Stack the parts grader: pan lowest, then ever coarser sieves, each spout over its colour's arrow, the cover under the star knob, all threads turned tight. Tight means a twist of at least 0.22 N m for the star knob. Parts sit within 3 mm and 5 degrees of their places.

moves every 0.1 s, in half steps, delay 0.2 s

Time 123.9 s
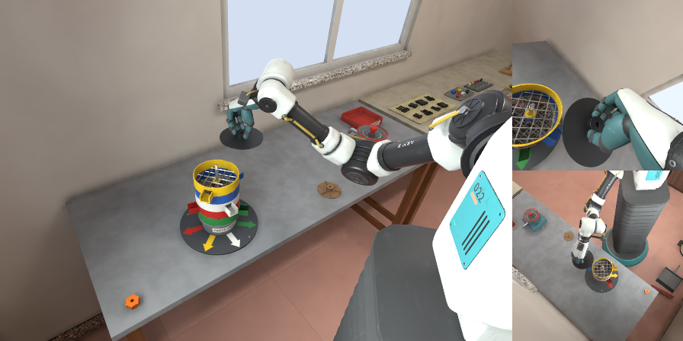C538 R488625444500600500424500565024t515527624i521565625m504568625r487561622l472564609e568623408

B516547499
B512537500
B508524500
B503510500
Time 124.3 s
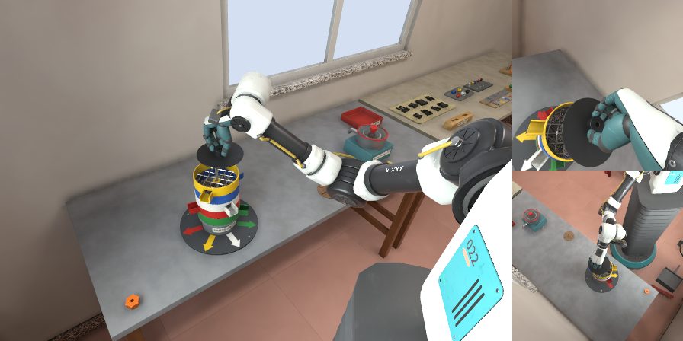C538 R476625426500600500424500565024t515527624i521565625m504568625r487561622l472564609e559622391

hold
hold
hold
hold
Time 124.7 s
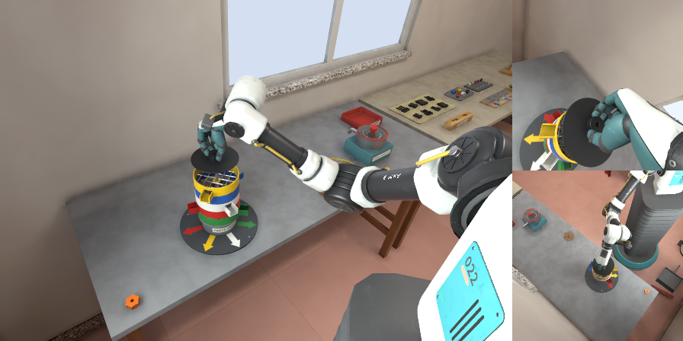C538 R475625424500600500424500565024t515527624i521565625m504568625r487561622l472564609e558622389

hold
hold
hold
hold
